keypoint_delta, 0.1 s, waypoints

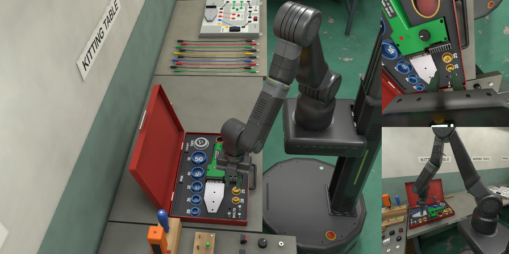R 47 1102 768, -6 98 -18, 95 0 -30, 26. Base. Camera 1191, -7 72 69, 100 9 0

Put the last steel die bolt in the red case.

R489498527503502505503501505 B501499500
